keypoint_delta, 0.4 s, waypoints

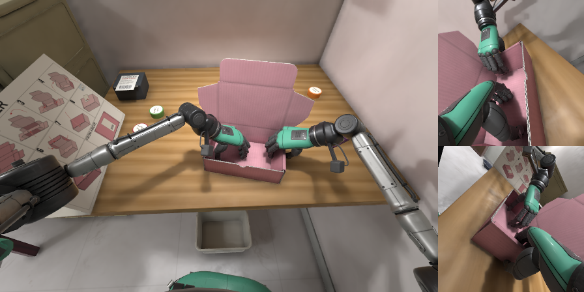R 188 505 379, -10 97 20, -96 -15 23, 21, tips 14 31 123, 21 66 125, 4 67 125, -13 66 122, -28 64 109. L 35 512 381, 1 100 2, -98 1 -21, 63, tips 15 -6 124, 21 -83 125, 4 -84 125, -13 -85 122, -28 -87 109. Base. Head 8 45. Camera 529, -1 77 64, 100 1 0

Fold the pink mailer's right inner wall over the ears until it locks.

R521506498448493513487493504t503522492i500485495m501491497r500494498l501497499 L497518501514500501484501495t500496500i499500500m500500501r500500500l501500500 B500500500 E500500
